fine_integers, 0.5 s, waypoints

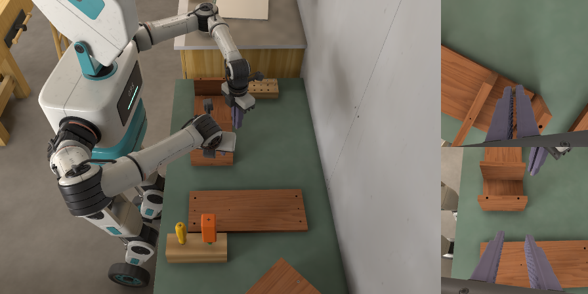R 420 -98 283, 1 46 -89, 100 0 1, 34. L 458 149 139, 1 0 -100, 72 -70 0, 6. Base. Camera 544 -787 1180, -10 61 -78, 99 15 -1
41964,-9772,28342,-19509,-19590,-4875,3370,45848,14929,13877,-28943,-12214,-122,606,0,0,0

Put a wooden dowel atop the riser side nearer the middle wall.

42020,-9786,28337,-19528,-19610,-4817,3370,41614,5443,14380,-30371,-8177,-32,0,0,5,-3
